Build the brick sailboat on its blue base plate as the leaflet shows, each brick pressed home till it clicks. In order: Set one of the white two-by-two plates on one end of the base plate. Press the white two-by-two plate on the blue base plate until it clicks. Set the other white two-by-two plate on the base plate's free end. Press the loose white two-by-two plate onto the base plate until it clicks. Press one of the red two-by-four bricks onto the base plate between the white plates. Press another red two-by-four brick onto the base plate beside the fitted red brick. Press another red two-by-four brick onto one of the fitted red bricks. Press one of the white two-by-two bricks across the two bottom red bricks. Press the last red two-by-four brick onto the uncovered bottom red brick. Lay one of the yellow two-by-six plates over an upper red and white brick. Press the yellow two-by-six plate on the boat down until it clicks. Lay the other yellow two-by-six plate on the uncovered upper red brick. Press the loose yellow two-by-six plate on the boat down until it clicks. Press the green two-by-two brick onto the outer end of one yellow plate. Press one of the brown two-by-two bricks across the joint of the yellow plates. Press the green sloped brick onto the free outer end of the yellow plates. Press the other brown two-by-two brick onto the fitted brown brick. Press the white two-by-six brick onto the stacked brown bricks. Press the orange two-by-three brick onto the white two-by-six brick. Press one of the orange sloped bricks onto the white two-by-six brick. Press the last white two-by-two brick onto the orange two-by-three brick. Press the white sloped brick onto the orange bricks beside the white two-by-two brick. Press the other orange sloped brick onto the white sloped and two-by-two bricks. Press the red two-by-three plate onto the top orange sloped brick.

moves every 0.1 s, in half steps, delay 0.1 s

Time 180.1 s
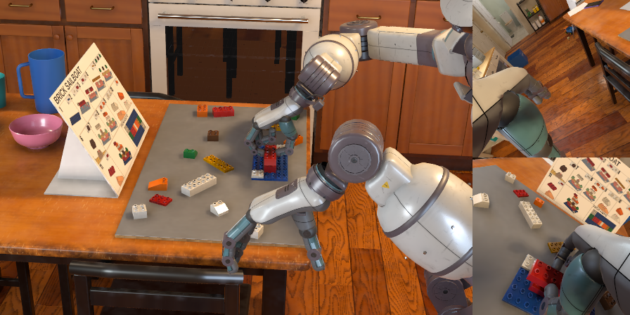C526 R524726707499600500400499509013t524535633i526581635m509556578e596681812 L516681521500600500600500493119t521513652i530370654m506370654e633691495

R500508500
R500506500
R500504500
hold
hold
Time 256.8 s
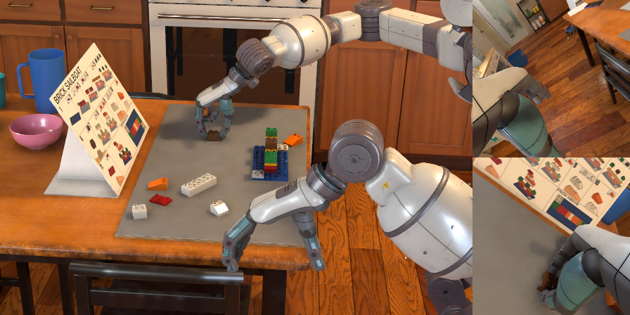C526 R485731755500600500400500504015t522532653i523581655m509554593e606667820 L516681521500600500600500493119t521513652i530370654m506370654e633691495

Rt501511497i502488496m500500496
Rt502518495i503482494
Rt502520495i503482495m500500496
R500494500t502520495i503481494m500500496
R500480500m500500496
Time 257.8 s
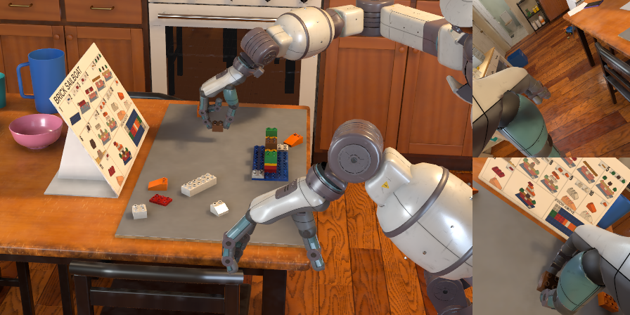C526 R490721751500600500400500504013t521533653i524579655m509554583e607663821 L516681522500600500600500493119t521513652i530370654m506370654e633691495

R571462427500502497500m500500497
R571462427m500501498e496484499
R572462425e493482499
R574462427499500499500e490480496
R572462425
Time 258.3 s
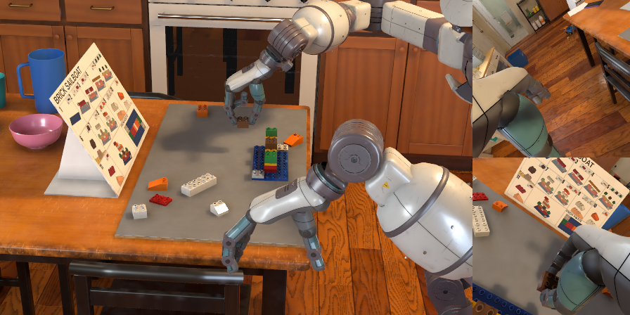C526 R508710733500600500400500506014t521533653i524579655m509555579e608659822 L516681521500600500600500493119t521513652i530370654m506370654e633691495

R567472431499502499500
R560494439500502497500
R543516455
R521530476
R505532494
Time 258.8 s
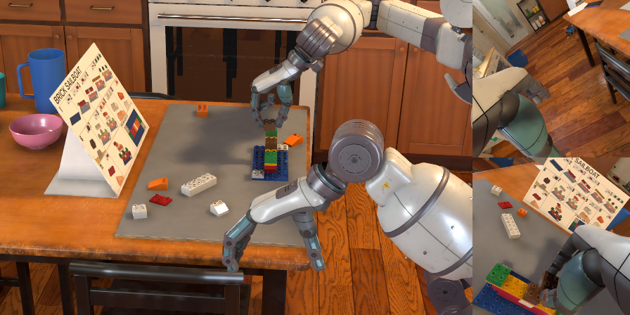C526 R524706717500600500400500507014t521533653i524579655m509555579e603658819 L517681521500600500600500493119t521513652i530370654m506370654e633691495

R500522500
R500508500
R500502500
hold
hold
Rt503520495
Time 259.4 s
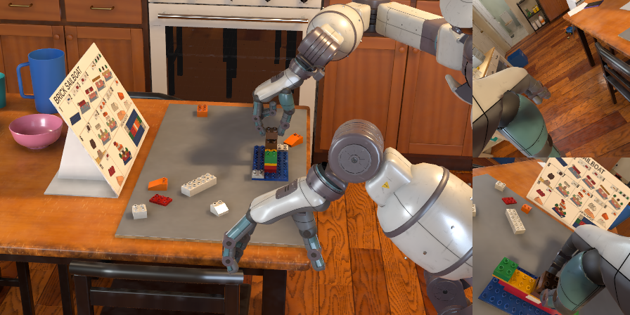C526 R525711716501600499400501507014t521533653i524579655m509555579e603660819 L516681521500600500600500493119t521513652i530370654m506370654e633691495

R500502500500502500500
R500506500501506499500
R500510500503508497500
R499510499
R499508499
R501506499
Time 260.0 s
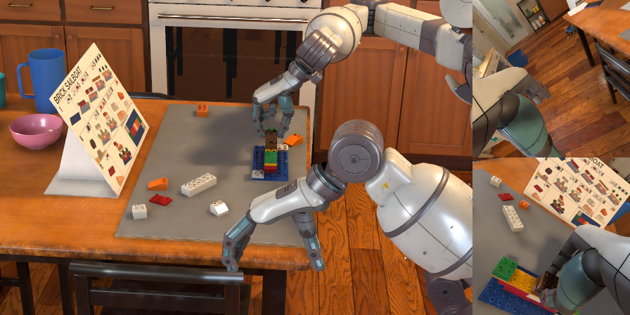C526 R524712716502600500401502511014t522533653i524579655m509555579e601661818 L516681521500600500600500493119t521513652i530370654m506370654e633691495

hold
hold
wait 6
R500508500t504524493i503478493
R500514500t504525492i503477492
R500518500e503500503
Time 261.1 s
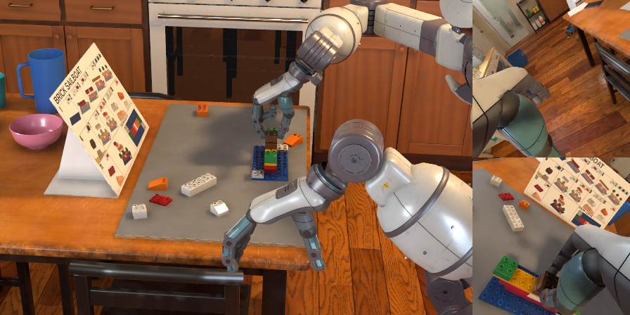C526 R525713716502600500401502511013t522533653i524579655m509555579e601661818 L516681521500600500600500493119t521513652i530370654m506370654e633691495

R500520500t505525493i504476492
R500516500t505524493
R500516500
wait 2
R500512500t502513497i501488497
R500508500t500499500i500499500
R500506500i500501500
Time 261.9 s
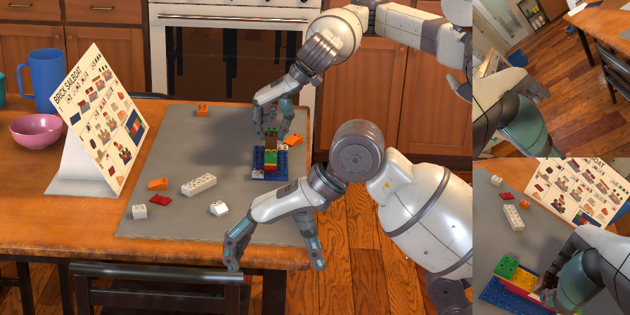C526 R525714716501600500401501511013t522534653i524579655m509555579e601661818 L517681521499600500600501493119t521513652i530370654m506370654e633691495

R500504500
R500500500t501500500
R500494500t500499500i500501500
R500484500t500495500i499505500m500500501
R499472499t500494500i499508500m500499506
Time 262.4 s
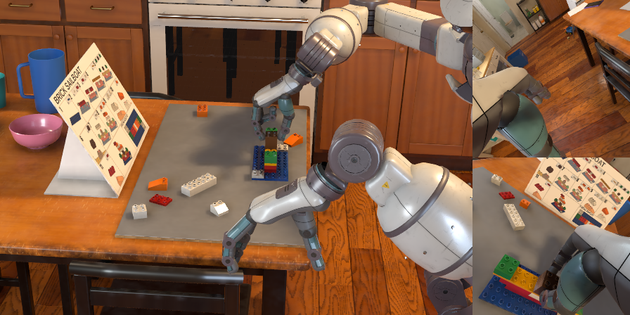C526 R525714716502600500401502511017t522531653i523582655m509555579e601661818 L516681521500600500600500493119t521513652i530370654m506370654e633691495

R484458488500506500500t500496500i499506500m500500507
R462454474500514500500t500499500m500500507
R438476455500524500500t500501501m500500507e413486444
R421504445500532500500m500500503e398496428
R413520438501536501500t500501500m500500503e392504414
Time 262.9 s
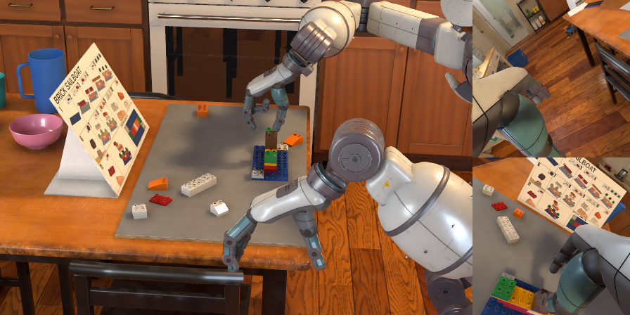C526 R518705711502600500402502520025t521526653i522589655m509555588e591658812 L517681522500600499600500493119t521513652i530370654m506370654e633691495

R413522438501536501500m500500503e397510408
R414520437500536503500e406510404
R416520438500536503500e414512401
R414522437503536503500e418512394
R416528441503534503500e426514393
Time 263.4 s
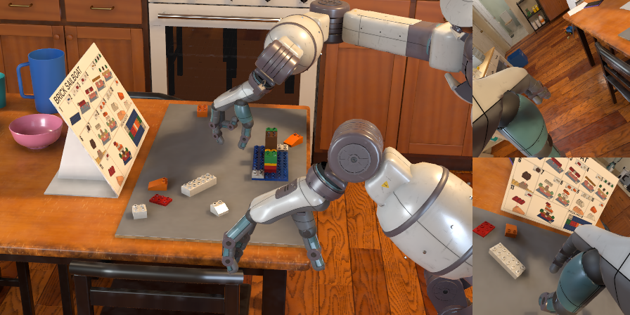C526 R496710696501600499413502550023t522528653i522589655m509554592e566659788 L516681522500600499600500493119t521513652i530370654m506370654e633691495

R426540447502530504500e443518408
R441552458500524503500
R465550476500516503500
R484540491
R496520499
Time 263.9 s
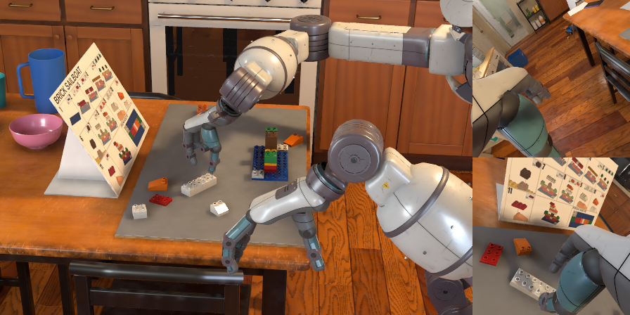C526 R479720683501600500428501569024t522528653i522589655m509555592e553665767 L516681521500600499600500493119t521513652i530370654m506370654e633691495

R500508500
hold
hold
R497508497
R494516492
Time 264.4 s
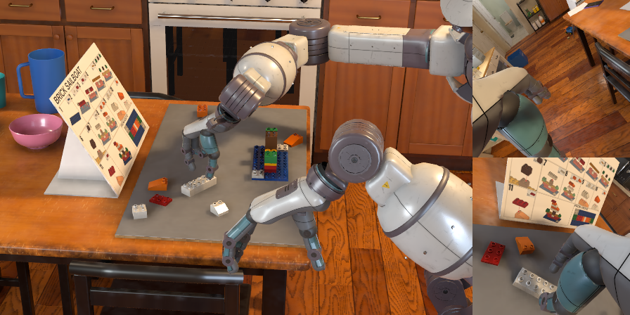C526 R479723683500600500428500569024t522528653i522589655m509555592e553667766 L516681521500600500600500493119t521513652i530370654m506370654e633691495

R494530492
R496536496
R499532499e500510497
R500522500500500500500
R501510499
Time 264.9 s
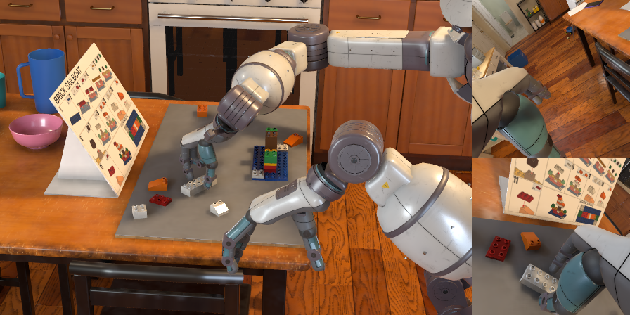C526 R478730682500600500428500569024t522528653i522589655m509555592e552670764 L516681521500600500600500493119t521513652i530370654m506370654e633691495

hold
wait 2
Rt500503500i500496500
Rt500504500i501494500
Rt500504500
Rt500504500i501494500
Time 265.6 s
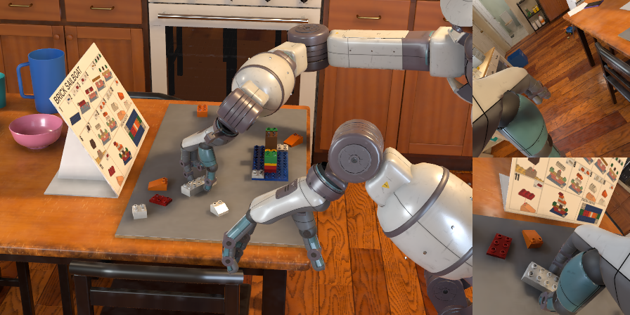C526 R478731682500600500428500569020t522530653i523586655m509555592e552670764 L516681521500600500600500493119t521513652i530370654m506370654e633691495

Ri500495500
Rt499503500i500495500
Rt500503500i500496499
Rt501510498i502489497m500500497
Rt502518495i503482494m500499496
Rt502519494i503481494
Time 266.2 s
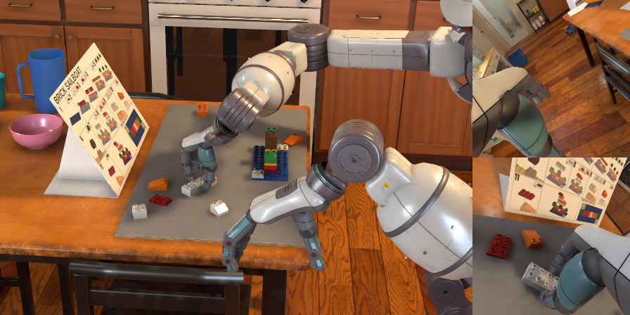C526 R478731682500600500428500569015t521532653i523580655m509555592e552670764 L516681521500600500600500493119t521513652i530370654m506370654e633691495

R500492500t502521494i503480494m500500496
R500478500m500500496
R506452505500498500500t502520495m500500496
R519428515500492500500m500500496e510462528
R540420530500484500500e524452554
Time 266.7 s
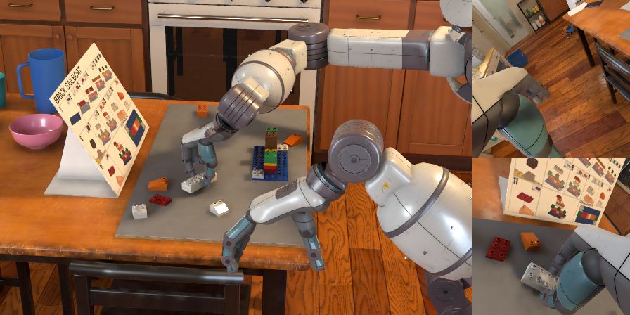C526 R478727682500600500428500569013t521534653i523580655m509554585e552668765 L516681521500600500600500493119t521513652i530370654m506370654e633691495

R564434549500474500500m500500496
R580452561500466497500
R587460565500462497500m500501497
R589460566500462497500e584478607
R590460565499462499500e593476605
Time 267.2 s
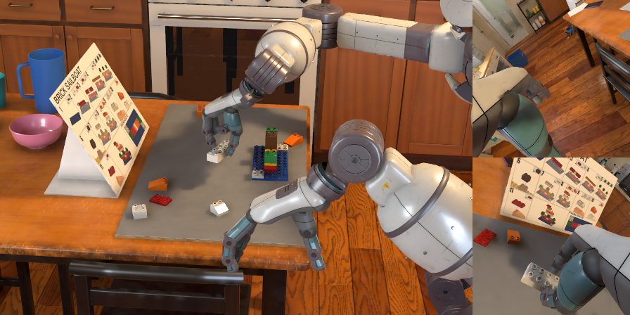C526 R494711694500600500413500550013t521534653i523580655m509554580e564660786 L516681522499600500600501493119t521513652i530370654m506370654e633691495

R588460563499462499500e600478601
R588458563500462497500
R586466563500464497500
R581482562500466497500
R562506548500474497500
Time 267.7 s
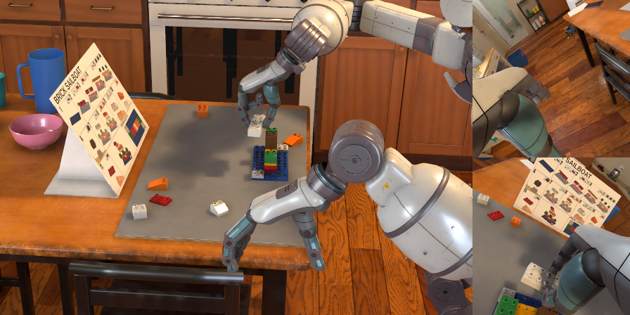C526 R517701710500600501402500519013t521534653i523580655m509555579e590655811 L516681521499600500600501493119t521513652i530370654m506370654e633691495

R532530524500486497500
R507538504e515510508
R496528499e501504501
R497512500499500499500
hold
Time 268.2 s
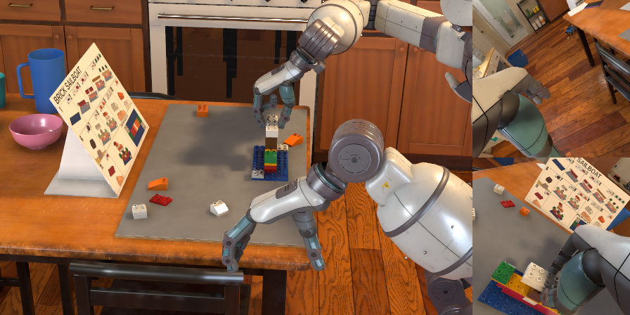C526 R524706716501600501400501507013t521534653i523580655m509555579e602657818 L516681521499600500600500493119t521513652i530370654m506370654e633691495

hold
hold
hold
R501504499500504500500
R501506499500506503500
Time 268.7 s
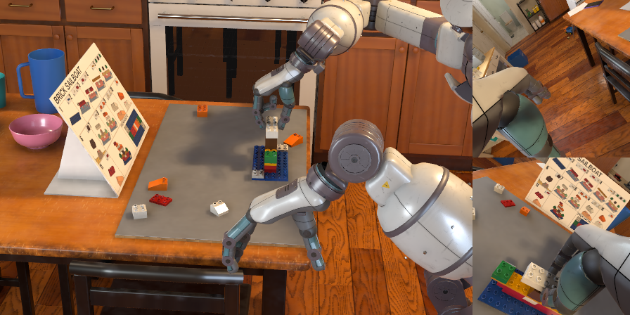C526 R525706716501600500400501507013t521534653i523580655m509555579e602658819 L516681521500600500600500493119t521513652i530370654m506370654e633691495

R501508499
R500508500
R500506500
R500504500
R500502500
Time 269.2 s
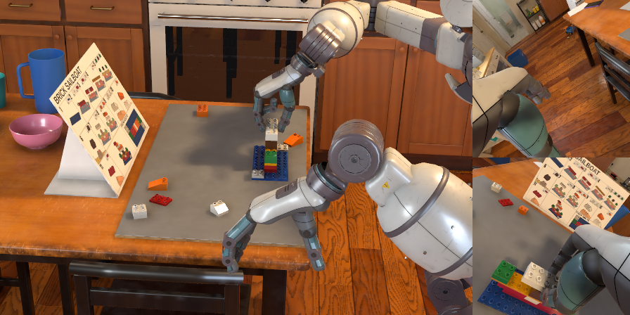C526 R525708716500600500400500510013t522534653i523580655m509555579e602659818 L516681521500600500600500493119t521513652i530370654m506370654e633691495

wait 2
R500506500t503524493i504476492m500501499
R500510500t503525493i504475492
R500514500i504475491
R500518500
R500520500
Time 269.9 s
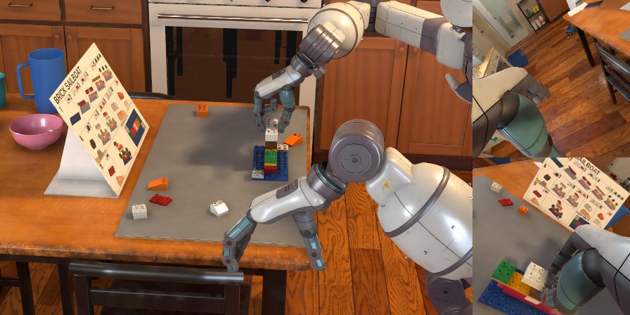C526 R525708716500600500400500510013t522534653i524580655m509556579e602659818 L517681521499600500600501493119t521513652i530370654m506370654e633691495

R500516500
R500518500
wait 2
R500512500t501513497i502487497
R500510500t501500500i500499500
R500506500t500499500i500501500
R500504500
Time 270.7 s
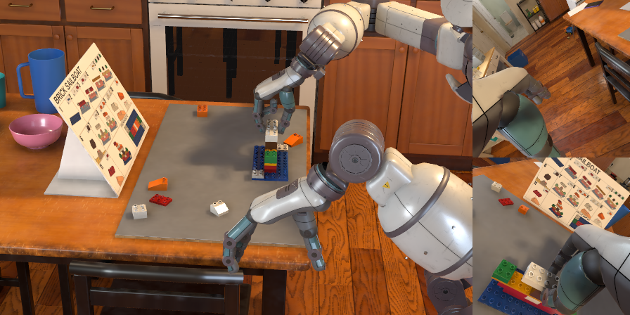C526 R525709716500600500400500510014t521534653i523580655m509556579e602660818 L517681521499600500600500493119t521513652i530370654m506370654e633691495

R500500500t500499500
R500496500i500501500
R500486500t500495500i499505500m500500501
R499470501t500494500i499507500m500499506
R493446510t500496500m500500507e504470501
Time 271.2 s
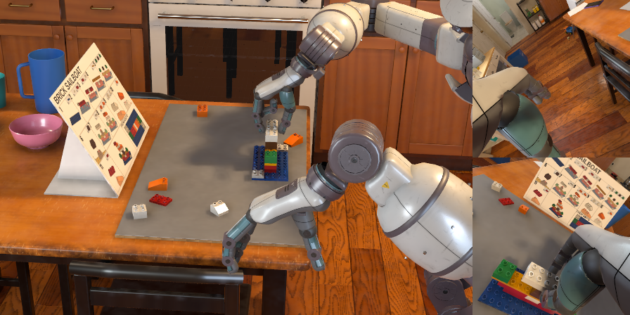C526 R525708716500600500400500510018t521531653i523583655m509556579e602659818 L516681521500600500600500493119t521513652i530370654m506370654e633691495

R487434523t500499500i499503500m500500507
R470454551500498500500m500500507
R457492577i500499500m500499506
R448516593500498500500m500500503
R448524593500498500500m499500502
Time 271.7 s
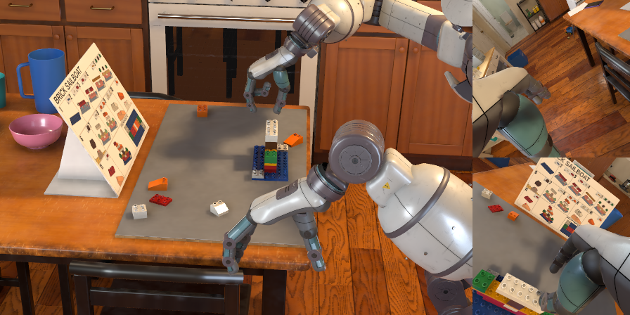C526 R519698726500600500400500508024t521527653i522589655m509555589e607655821 L517681521499600500600501493119t521513652i530370654m506370654e633691495

R448524591500496500500m500500502e544508520
R450524589e541504518
R450524592500498503500e536504514
R450522592500498503500
R451528593
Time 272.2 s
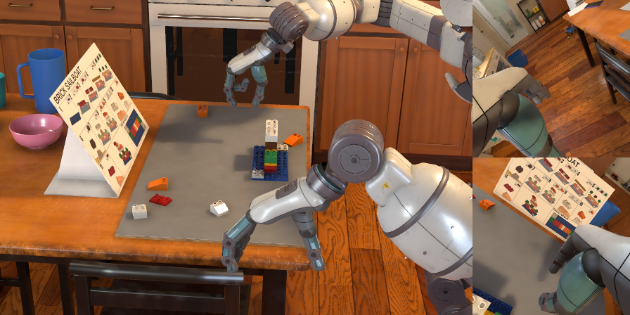C526 R506703749500600500400500506024t521527653i522588655m509555592e618657826 L516680521499600500600501493119t521513652i530370654m506370654e633691495

R448524591501498501500
R448526591501498501500
R448524591501496501500
R450524592e496502499
R450524592499498501500e496502499
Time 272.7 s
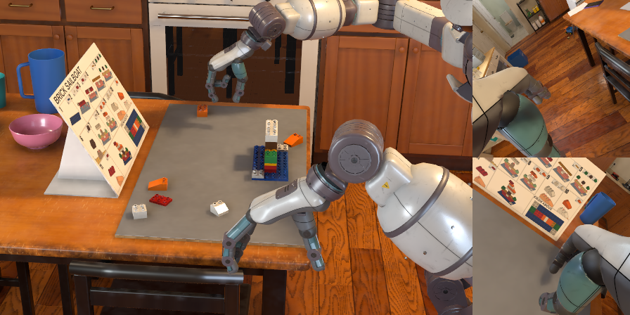C526 R493710773501600500400501503024t521527653i522588655m509555592e620660827 L516681521499600500600500493119t521513652i530370654m506370654e633691495

R448522591500498503500e490504496
R450524589e484506494
R453530582501498501500
R460538572
R474536547
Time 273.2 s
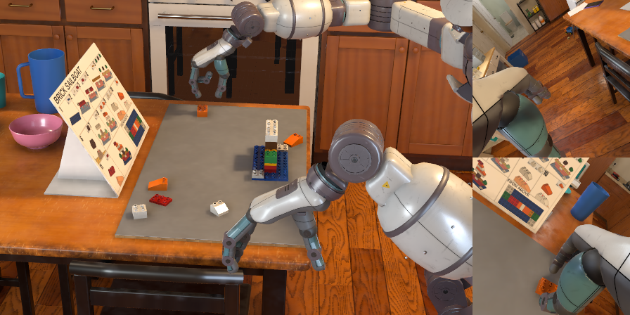C526 R480717795500600500400500501024t521527653i522588655m509555592e616661825 L516681521499600500600500493119t521513652i530370654m506370654e633691495

R487530523
R497518506
R500506500
hold
hold
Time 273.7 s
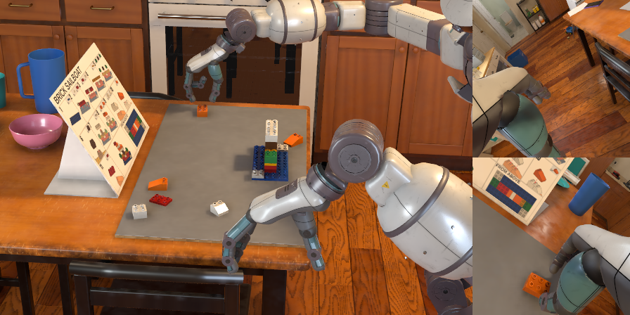C526 R476723802500600500400500501024t521527653i522588655m509555592e614663824 L516681521500600500600500493119t521513652i530370654m506370654e633691495

R498506493500498500500
R499514486
R499528486500498500500
R500536492500498500500
R500534497
